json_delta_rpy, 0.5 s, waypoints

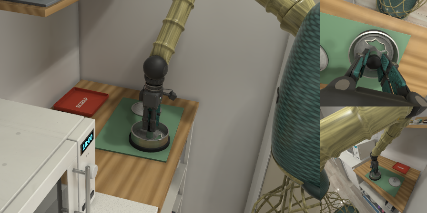R 608 -152 86, 0 0 -100, 1 100 0, 32. Base. Camera 311 1070 860, 19 -85 -48, -96 -26 8

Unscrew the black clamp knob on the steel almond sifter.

{"arm": {"position": {"x": 1.1, "y": -0.2, "z": -3.2}, "rotation": {"roll": -0.1, "pitch": -0.6, "yaw": 39.6}, "grip": 0.21}, "base": {"forward": 0.1, "left": 0.0, "turn_left": 0.0}}
